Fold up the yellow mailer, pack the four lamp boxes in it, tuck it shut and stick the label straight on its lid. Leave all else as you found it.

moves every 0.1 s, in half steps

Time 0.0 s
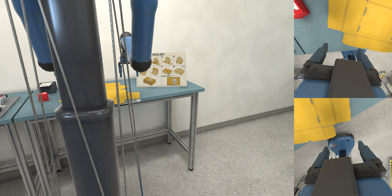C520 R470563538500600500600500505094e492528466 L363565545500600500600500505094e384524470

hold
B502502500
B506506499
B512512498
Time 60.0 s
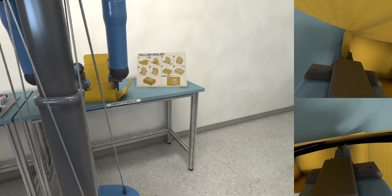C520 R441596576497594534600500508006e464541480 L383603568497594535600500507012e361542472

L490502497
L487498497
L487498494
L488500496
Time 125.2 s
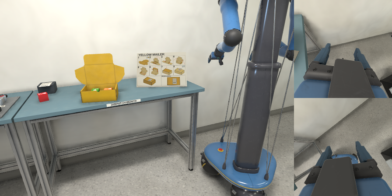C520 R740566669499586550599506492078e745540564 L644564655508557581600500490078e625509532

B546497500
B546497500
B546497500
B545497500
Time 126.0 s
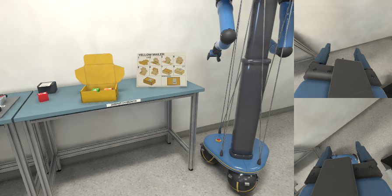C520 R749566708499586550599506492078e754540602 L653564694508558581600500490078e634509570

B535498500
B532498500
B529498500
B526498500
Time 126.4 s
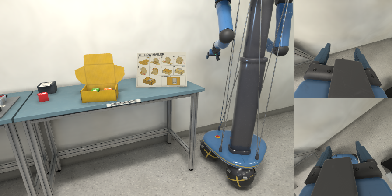C520 R753567722499586550599506492078e757540617 L656564709508558581600500490078e637509585

B522499499
B519499500
B515499500
B510499500
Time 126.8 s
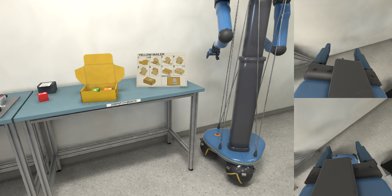C520 R755567731499586550599506492078e760540625 L658564717508558581600500490078e639509593

B506500500
hold
hold
hold
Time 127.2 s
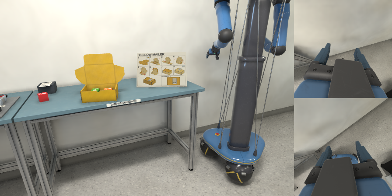C520 R755566732499586550599506492078e760540627 L659564718508558581600500490078e640509595

hold
hold
L496502502496498502500
L474510507479492511500
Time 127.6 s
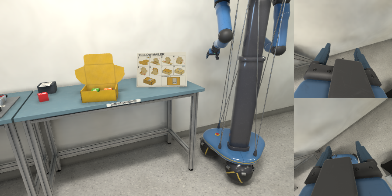C520 R755566732499586550599506492078e760540627 L658564718507558581600500491078e640510595

L449520513461486520500
L438524515451482527500
L432524515445478531500
L424522516444476532500
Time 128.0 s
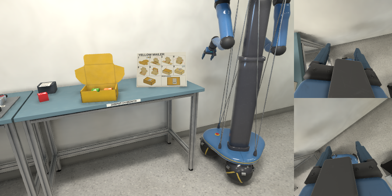C520 R755566732499586550599507492078e760540627 L648568721488579560599515499078e649524609

L412524515439472539500
L400522513437468545500
L387516511441466543500
L374512505449466539500
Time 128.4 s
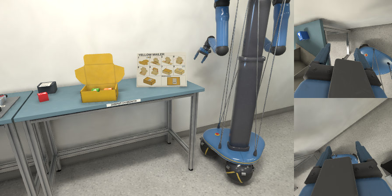C520 R755566732499586550599506492078e760540627 L624574724451587509587548507078e653539640

L368510496466470527500
L370508487486476512500
L372508475504482498500
L375508471518486486500
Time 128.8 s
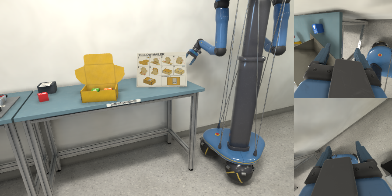C520 R755566732499586550599507492078e760540627 L595576722444582488581557515078e656541655

L377506472526488483500
L379504473528488481500
L379504473527486478500
L377506472526486477500
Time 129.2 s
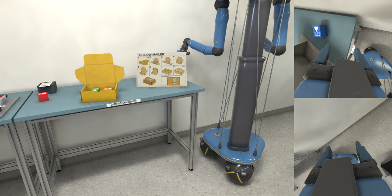C520 R755566732498586550599507492078e760540627 L568578715459591500586538533078e651542665

L378506470524486479500
L378504470523486477500
L380504472521486476500
L387504472521486476500
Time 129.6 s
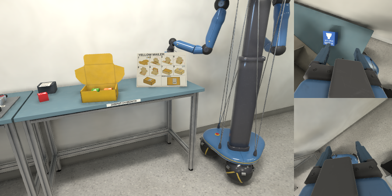C520 R755566732498586550599507492078e760540627 L541579709476596513587515547078e628538673

L409510477518488481500
L437518483511492489500
L468530492505496494500
L491536498501498498500
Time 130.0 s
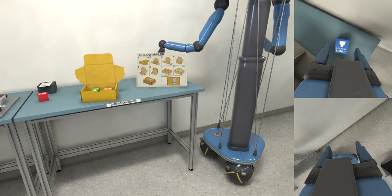C520 R755566732499586550599506492078e760540627 L526584705487597521585500553078e612532673

L500524500
hold
hold
hold
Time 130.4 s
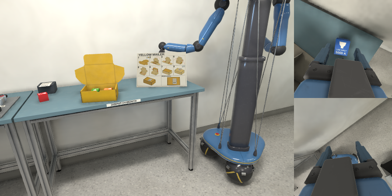C520 R755566732499586550599506492078e760540627 L526587705486597521584500554078e612532673

L498520499
L500540497500502500500
L501548498
L500548500
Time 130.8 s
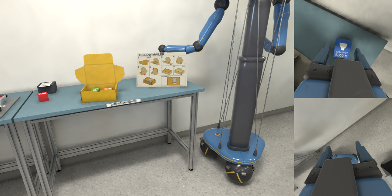C520 R755566732499586550599506492078e760540627 L526593705486597522585500553078e612532673

L500544500
L501536498
L501520498
hold
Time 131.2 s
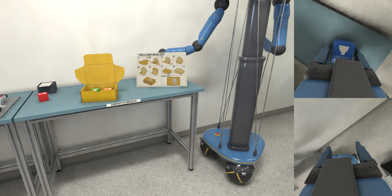C520 R755566732499586550599506492078e760540627 L526602705486597522585500553078e611531673

hold
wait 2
L500500500500500500460
L500500500500500500460
L500500500500500500460
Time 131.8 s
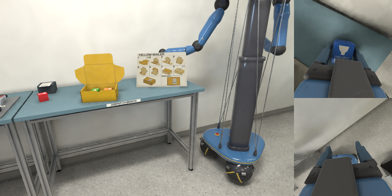C520 R755566732499586550599506492078e760540627 L526602705486597522585500553064e611531673

L500498500500500500460
L500498500500500500460
L500500500500500500490
L500486500500500500490
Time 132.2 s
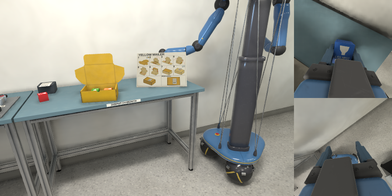C520 R755566732499586550599506492078e760540627 L526602705486597521585500553054e611531673

L500460500500500500490
L504434501
L515416504500502500500
L539422512498504503500
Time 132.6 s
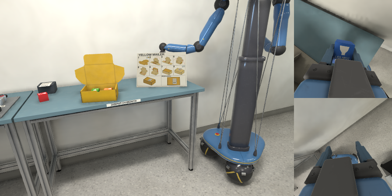C520 R755566732499586550599506492078e760540627 L529586706485597521585502552053e614533673

L568448523493506505500
L596474533491510505500
L614490539489512507500
L623496541489512507500
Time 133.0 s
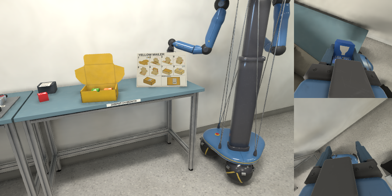C520 R755566732499586550599506492078e760540627 L551581713481597515588510546053e631539672

L624496539489510507500
L624496539489510507500
L624498539488512509500
L623498541489512507500
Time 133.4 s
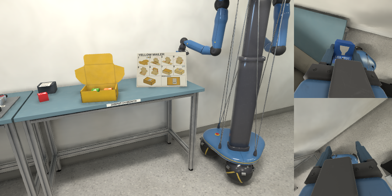C520 R755566732499586550599506492078e760540627 L578580722475597508591520537053e649542666

L623496541489512507500
L623496541488512506500
L623496541488512506500
L624496536489512504500
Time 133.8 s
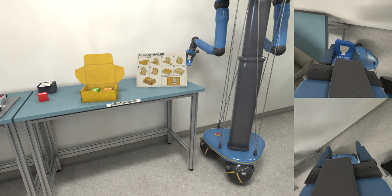C520 R755566732499586550599506492078e760540627 L605579731470595502592528527053e655542659

L626494533493512502500
L630490526498514496500
L633486515505516491500
L635482507512516484500
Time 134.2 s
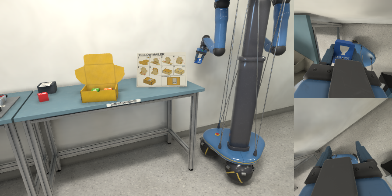C520 R755566732499586550599506492078e760540627 L634576736473596506595526517053e653542656

L636478495520518478500
L632474487525518474500
L629472482528518474500
L609474484526516477500
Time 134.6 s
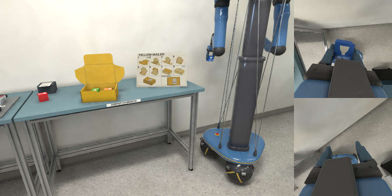C520 R755566732499586550599506492078e760540627 L662570733491596527599507508053e648540645

L578482488519512482500
L548490494511508489500
L521496499
hold
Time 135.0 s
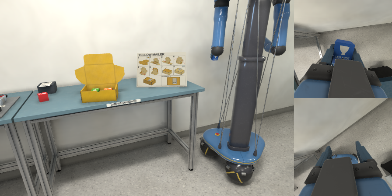C520 R755566732499586550599506492078e760540627 L671568731499594534600500503053e644539641

hold
hold
B498500500
B491499501
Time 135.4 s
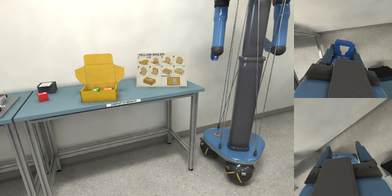C520 R755567732499586550599506492078e760540626 L671568731499594534600500503053e644539640

B482497502
B473495503
L500494490503500500500 B465494503
B457493504
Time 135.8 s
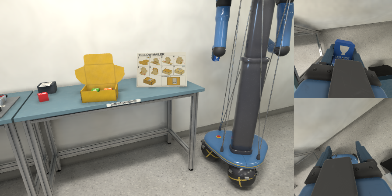C520 R754567719498587550600506493078e760540615 L670568718499594534600500504053e644539628

B450492505
B444491506
L500500497 B440491506
B437490506
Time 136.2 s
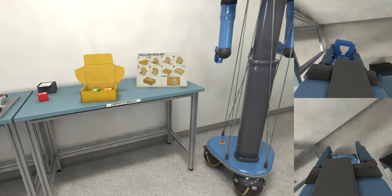C520 R752567694497586550600506494078e760540592 L668568691498594535600500506053e643539602

B435489506
B434489507
B434489507
B436490506
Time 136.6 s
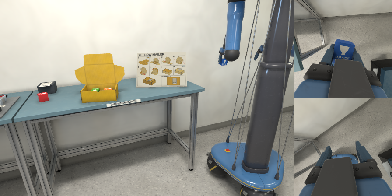C520 R751566668496586550600506496078e760540563 L667568663498594535600500508053e644539571

B440490506
B444491506
B449492505
B456493504
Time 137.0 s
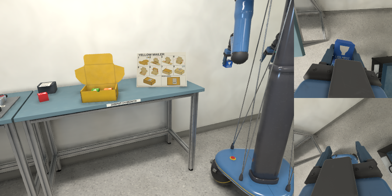C520 R750566643495586550600506498078e761540538 L666568637497594535600500510053e645538544

B464494503
B472496503
B481497502
B490498501
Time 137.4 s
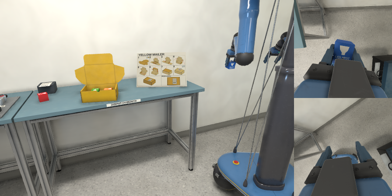C520 R750566629495586550600506499078e762540525 L666568622497594535599500510053e645538531

B497500500
B500502500
B499504500
B498506501
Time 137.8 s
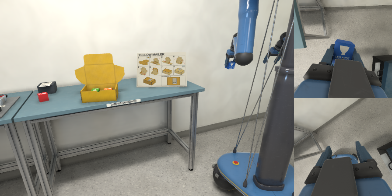C520 R749567630495586550600507499078e761540525 L665568623497594534599500511053e644539530

B497508501
B495510501
B494512501
B495514501
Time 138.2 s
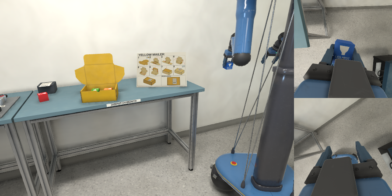C520 R743566628495586550600507499078e757540523 L659568621497594535599500511053e640539528

B495516501
B493517502
B492519502
B491521502
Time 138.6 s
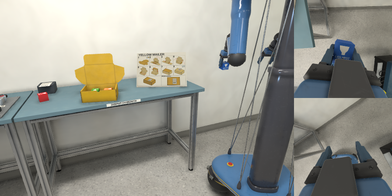C520 R736567627494586550600507500078e749540522 L652568619496594534599500511053e632539526

B491523502
B490525503
B489527503
B489528502
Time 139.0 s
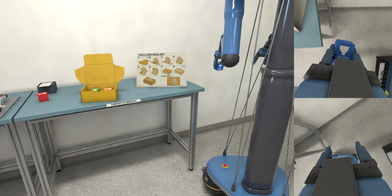C520 R722566623494586550600507501078e737540518 L638568614496594535599500512053e620539522

B489530502
B488531503
B486533504
B486535504
